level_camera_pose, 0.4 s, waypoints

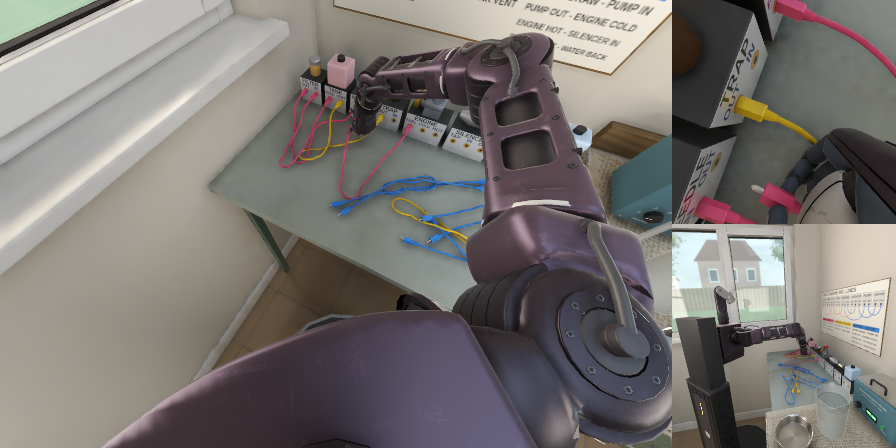R 54 482 598, -48 55 69, 43 83 -36, 3, tips 16 28 90, 15 48 91, 6 38 52, -8 37 47, -18 35 43. Base. Head -19 62. Camera 527, 0 88 47, 100 0 0
R513620399452555569543583464003t500500500i500500500m500500500r500500500l500500500 B500500500 E500500

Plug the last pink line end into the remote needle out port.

R514624401455553572540584463000t500511495i502490495l500501499 E501500
